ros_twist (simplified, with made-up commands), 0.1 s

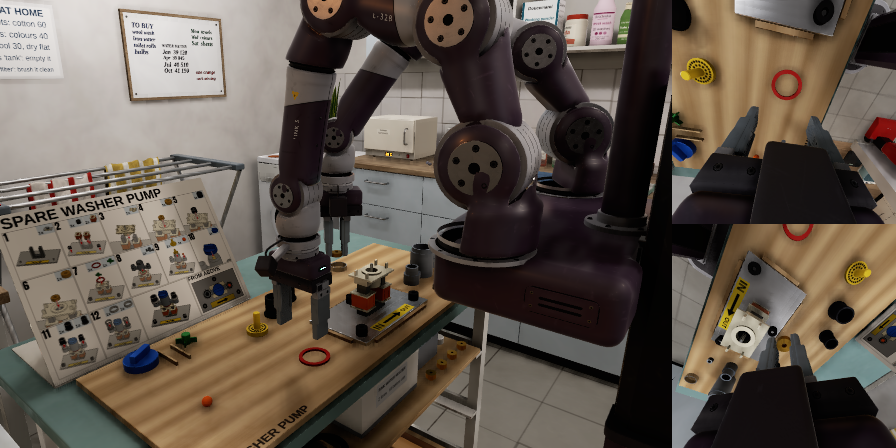R 416 43 156, 0 1 -100, 71 70 1, 20. L 343 225 94, 0 0 -100, -100 -1 0, 70. Base. Camera -159 744 482, 61 -74 -29, -77 -63 -1

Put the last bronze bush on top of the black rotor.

right_twist: {linear: {x: -0.105, y: -0.096, z: -0.012}, angular: {x: -0.02, y: -0.02, z: -1.54}}
right_gripper: {position: 0.014}
left_twist: {linear: {x: 0.000, y: 0.000, z: 0.000}, angular: {x: 0.00, y: 0.00, z: 0.00}}
left_gripper: {position: 0.070}
cmd_vel: {linear: {x: 0.000, y: 0.000}, angular: {z: 0.00}}
